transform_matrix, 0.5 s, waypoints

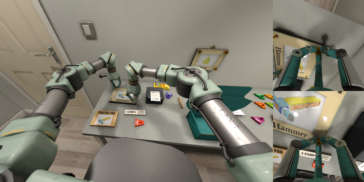R 537 110 41, -1 0 -100, -11 -99 0, 14, tips 0 -14 146, 14 7 146, -13 8 146. L 651 290 41, 0 0 -100, 60 80 0, 14, tips 0 14 146, 13 -8 146, -14 -8 146. Base. Camera 110 17 525, 73 13 -67, 17 -98 0
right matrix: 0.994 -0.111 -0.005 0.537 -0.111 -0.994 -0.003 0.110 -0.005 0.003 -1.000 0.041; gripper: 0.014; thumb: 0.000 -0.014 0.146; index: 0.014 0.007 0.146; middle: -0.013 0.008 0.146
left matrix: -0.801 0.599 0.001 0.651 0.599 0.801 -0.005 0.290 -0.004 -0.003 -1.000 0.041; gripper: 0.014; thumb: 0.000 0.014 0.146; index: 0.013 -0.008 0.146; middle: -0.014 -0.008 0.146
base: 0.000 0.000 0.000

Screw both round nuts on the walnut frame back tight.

right matrix: 0.142 -0.990 -0.002 0.537 -0.990 -0.142 -0.002 0.110 0.002 0.002 -1.000 0.042; gripper: 0.000; thumb: 0.000 -0.008 0.143; index: 0.004 0.004 0.141; middle: -0.004 0.001 0.141
left matrix: 0.373 0.928 0.002 0.651 0.928 -0.373 -0.005 0.290 -0.004 0.003 -1.000 0.043; gripper: 0.000; thumb: 0.000 0.008 0.142; index: 0.003 -0.002 0.141; middle: -0.004 -0.002 0.140
